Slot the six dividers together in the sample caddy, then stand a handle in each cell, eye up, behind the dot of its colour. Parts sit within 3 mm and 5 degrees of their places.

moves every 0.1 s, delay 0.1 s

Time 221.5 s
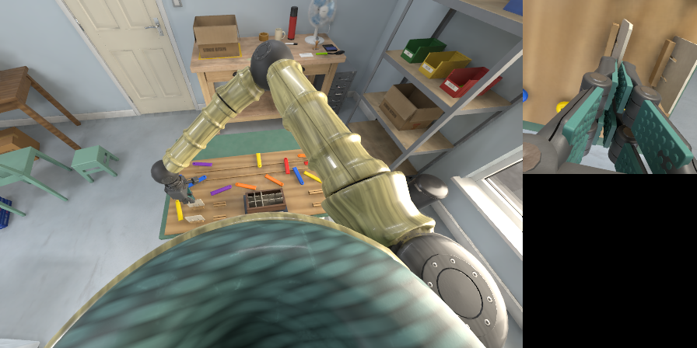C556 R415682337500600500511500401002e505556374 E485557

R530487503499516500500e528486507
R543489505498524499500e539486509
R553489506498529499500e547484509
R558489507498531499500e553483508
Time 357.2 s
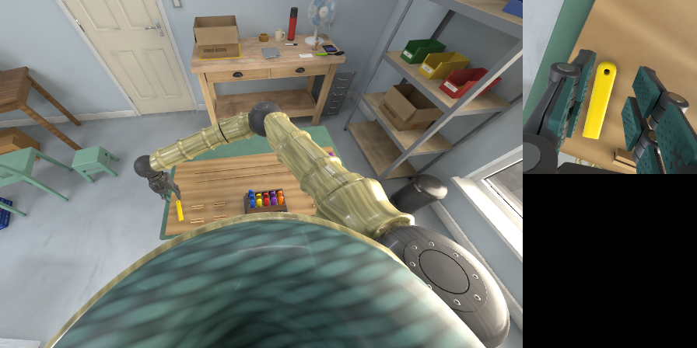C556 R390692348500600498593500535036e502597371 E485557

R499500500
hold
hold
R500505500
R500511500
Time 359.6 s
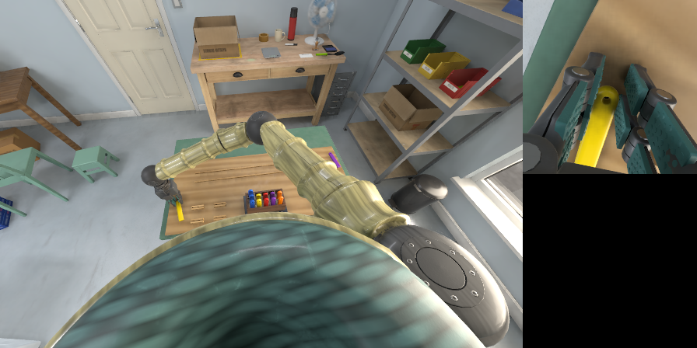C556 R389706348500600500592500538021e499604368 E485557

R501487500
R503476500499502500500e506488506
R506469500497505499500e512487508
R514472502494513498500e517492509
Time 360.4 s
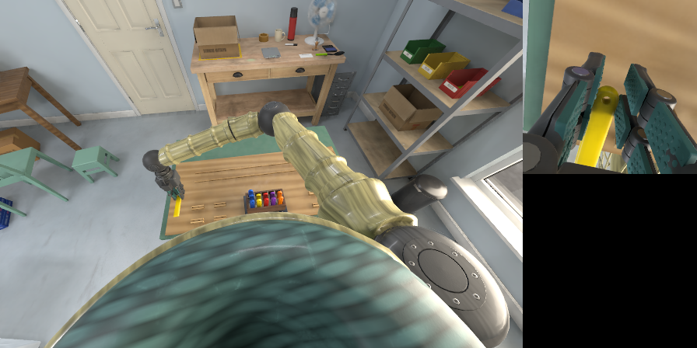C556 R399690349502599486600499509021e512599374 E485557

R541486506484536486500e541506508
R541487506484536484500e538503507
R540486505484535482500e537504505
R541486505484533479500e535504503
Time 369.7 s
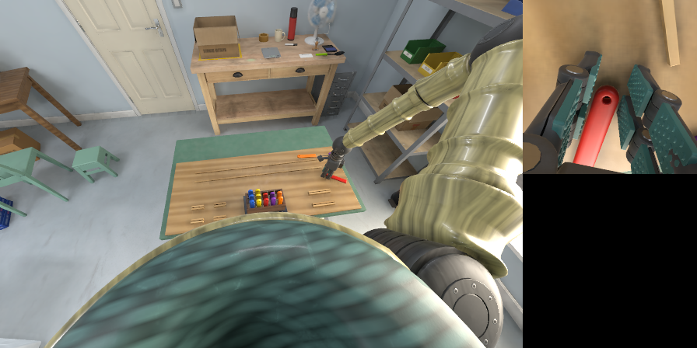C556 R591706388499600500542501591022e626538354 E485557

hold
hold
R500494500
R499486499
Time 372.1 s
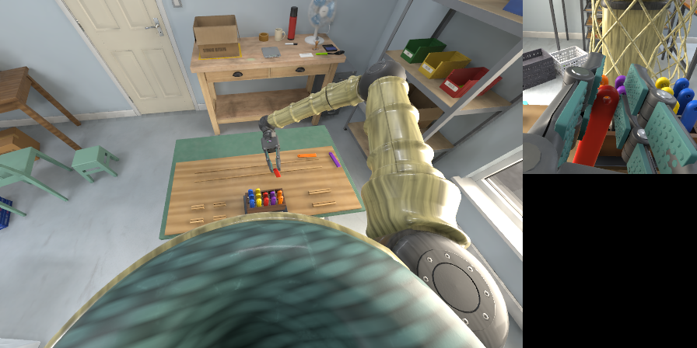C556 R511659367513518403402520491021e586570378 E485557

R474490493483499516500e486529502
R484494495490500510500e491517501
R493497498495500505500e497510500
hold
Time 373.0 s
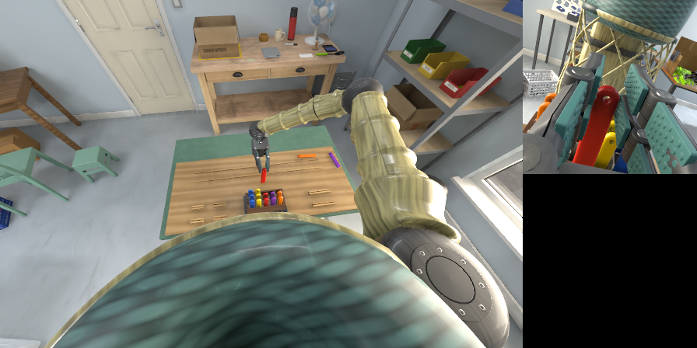C556 R501655364513500401401496487021e579582379 E485557

R502500487
R503500478
R504502473
R503510477e509506497
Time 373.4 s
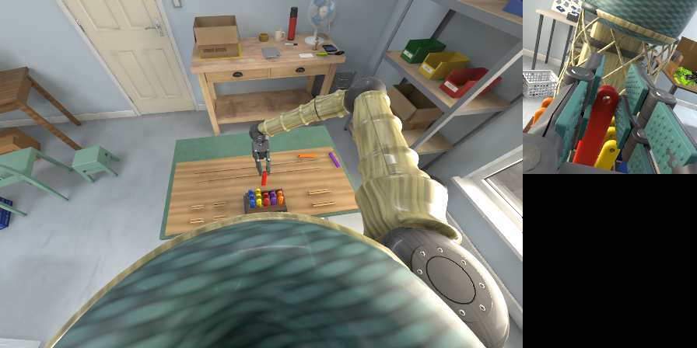C556 R502656359514500401401496486021e581582379 E485557

R502518486
R501527494
R500533499
R499532500501500500500e492520499
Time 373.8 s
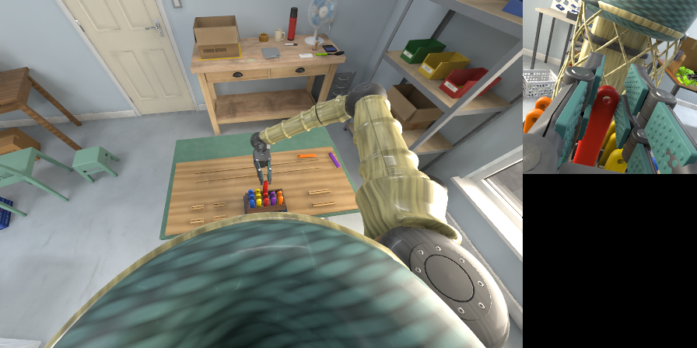C556 R503663352513499401401496487021e582586378 E485557

R499528499
R500521499
R500514499
R499508500
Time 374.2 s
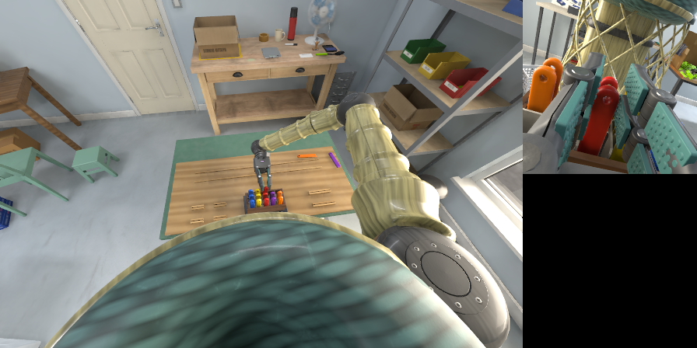C556 R503675352513500401401496487021e578594378 E485557

R499503500
hold
R500500499
hold
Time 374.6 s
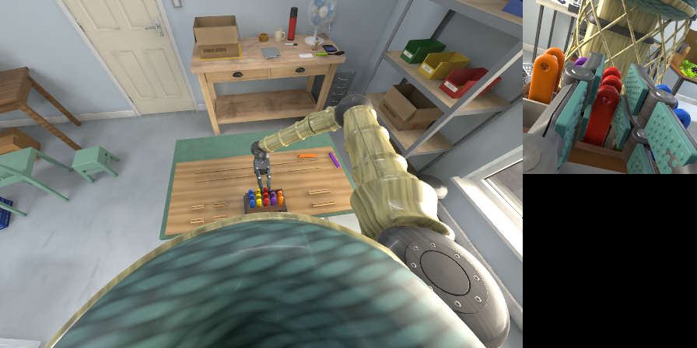C556 R503678352514500401401496486021e577595378 E485557

hold
R500500500500500500510
R500500500500500500505
hold
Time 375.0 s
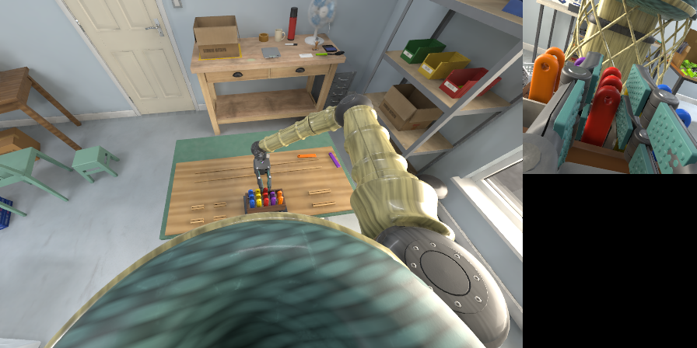C556 R503678352513500401401496487031e577595378 E485557

hold
hold
hold
hold
R500494499
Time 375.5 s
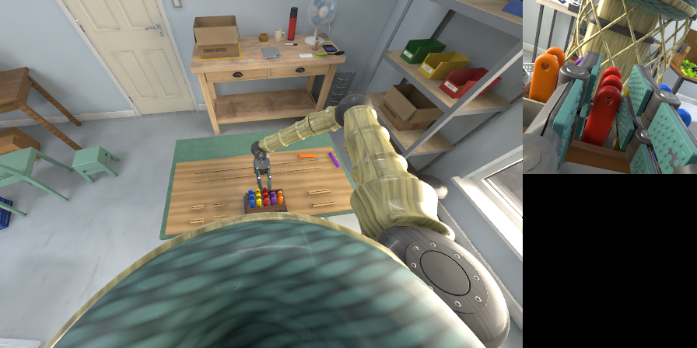C556 R503678352513500401401496487026e577595378 E485557

R500486499
R500477500e510486500
R500473501500500501510e510486500
R505481504501500505500e514489498
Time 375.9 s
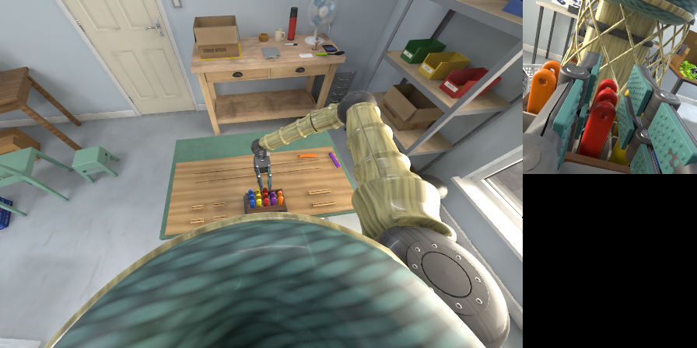C556 R504672352513500401401496487026e579591378 E485557

R511493508503500510500
R521502515506499520500
R530506522509497528500
R536509527511495534500e538500487
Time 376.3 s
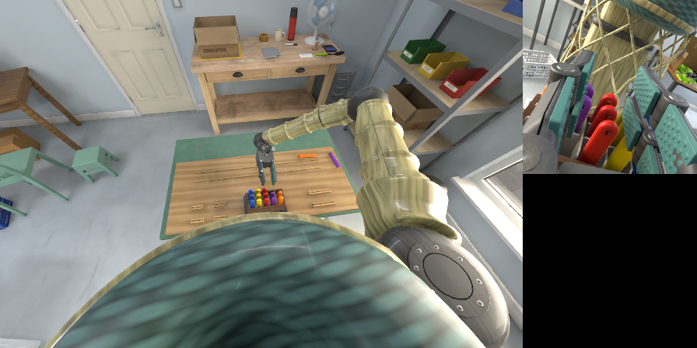C556 R509668355513508401403480485036e587588377 E485557

R540510529513492538500e542502484
R542511530513489539500e542500482
R542511531513486538500e538500482
R541511531513484537500
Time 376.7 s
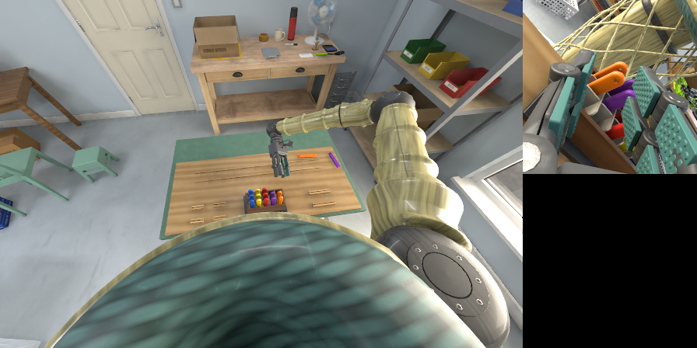C556 R526672368512533407430436468036e604588370 E485557

R541511530514482536500
R541511531514479534500
R541510531514477533500e532496480
R541510531515475532500e531500479
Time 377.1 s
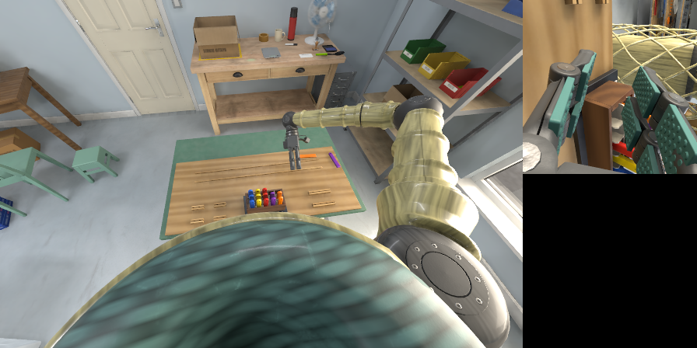C556 R544677382511558419483421441036e619587362 E485557

R541511531515473529500e530498478
R541511531515471527500e527496479
R541511530515469525500e527497478
R541510531516468523500
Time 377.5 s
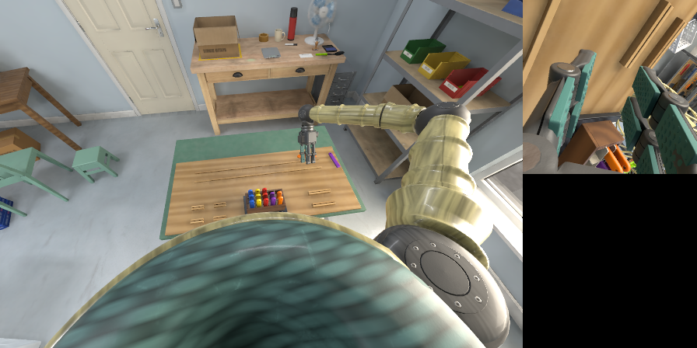C556 R563682396509578438542441431036e632586353 E485557

R541511531517466522500
R541510532517465519500
R541510531517464516500e521499479
R541510531517463514500e522500476
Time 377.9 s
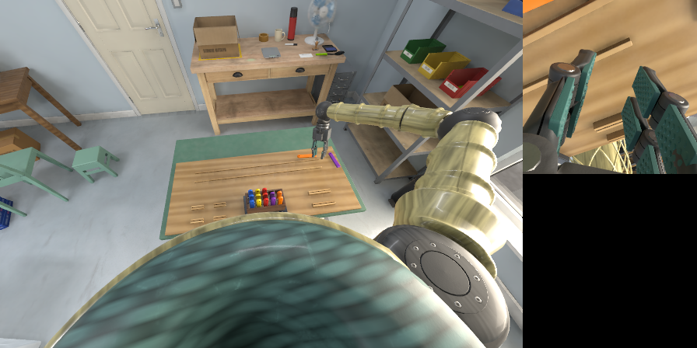C556 R581687410505593463586477455036e642583344 E485557

R539510530517464511500e519501478
R535509528516467508500
R531508524515470505500
R521506517511479503500
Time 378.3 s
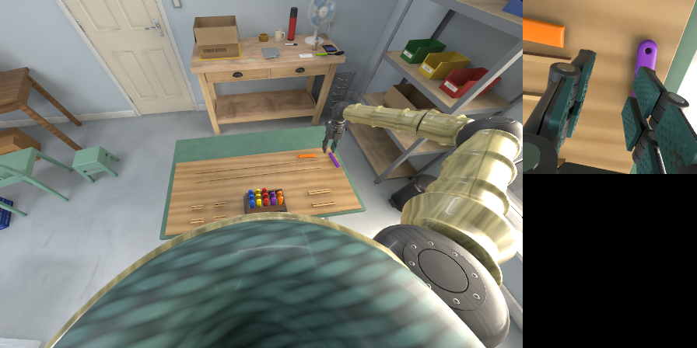C556 R599691423502599488600498504036e650584335 E485557

R511503510507487502500
R503501504
R500500501
hold
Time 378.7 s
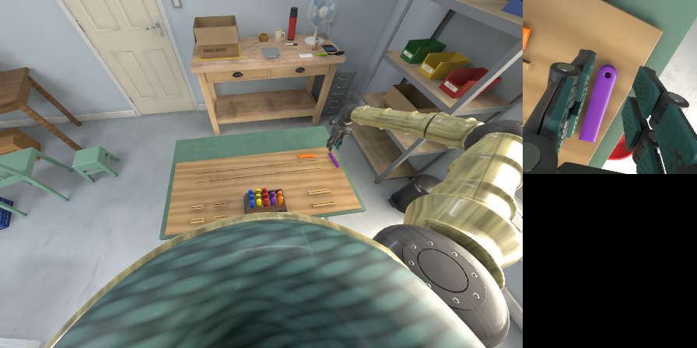C556 R606693428500600499597500526036e653583332 E485557

hold
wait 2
R499499499
R498499499
hold
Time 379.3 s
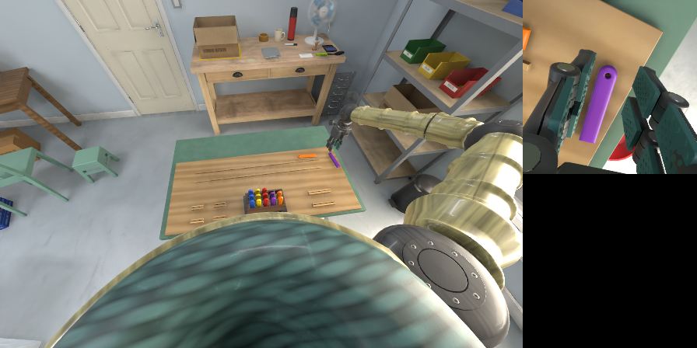C556 R606693428500600500597500526036e653583332 E485557

hold
hold
R500504499500499500500
R500510499
R500519500
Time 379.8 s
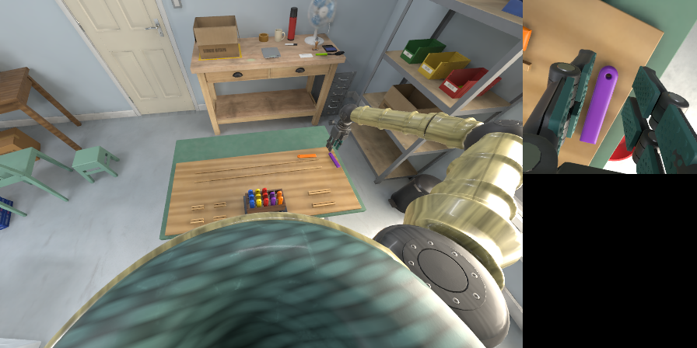C556 R605693428500600500597500526036e653584332 E485557

R499525500501500499500
R499524499e495510505
R499518499e497510502
R500509500
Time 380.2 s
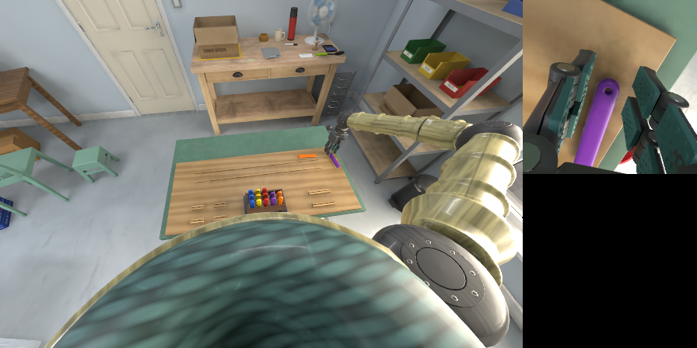C556 R605703428501600500596499526036e650586334 E485557

hold
R499500499
R499500499500500500464
hold
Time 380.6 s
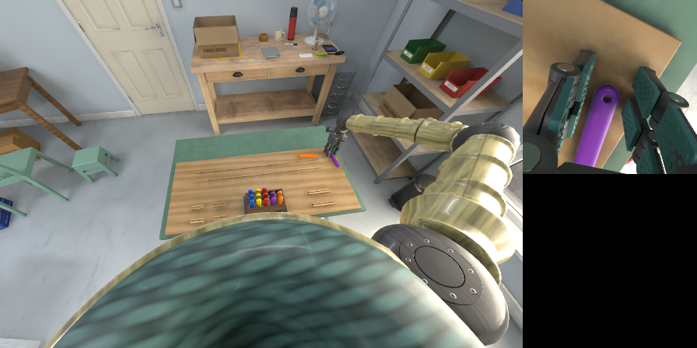C556 R606705428501600500596499526036e650588335 E485557

hold
hold
hold
hold
R500494500
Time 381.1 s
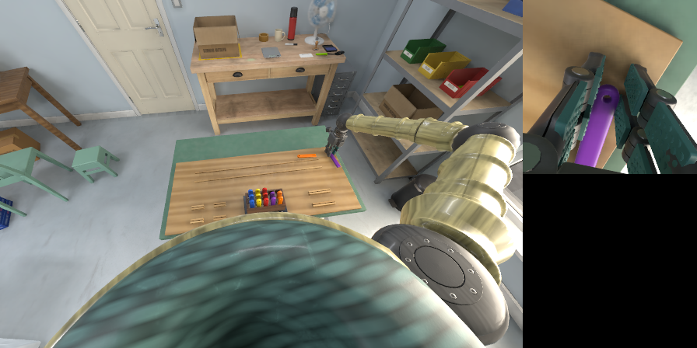C556 R606705428501600500596499526021e650588335 E485557

R499486500
R497475498499502500500
R493468495497506499500
R485470490493514498500
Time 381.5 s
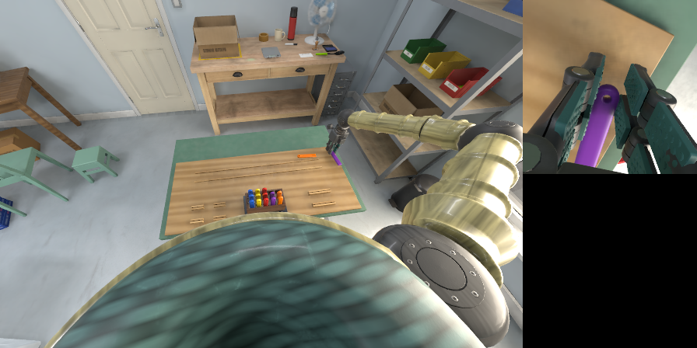C556 R605698427501600499597499524021e651585333 E485557

R476478484489522497500
R466483479485530494500e487502515
R460484475483535491500e481503522
R459485473482537488500e479501523
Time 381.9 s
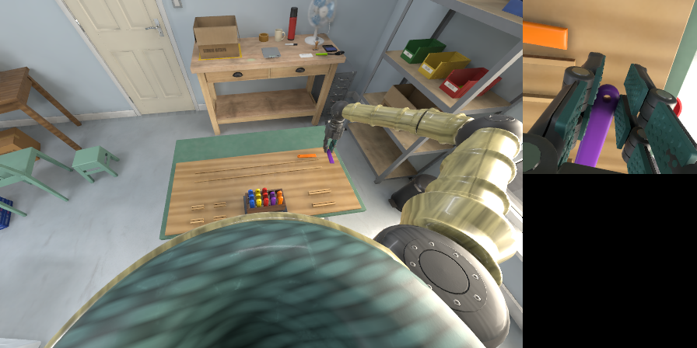C556 R594689420504598482599494487021e649583336 E485557

R458484472482538486500
R457484472482537483500
R457484472482536480500
R457484472483535477500e472503525
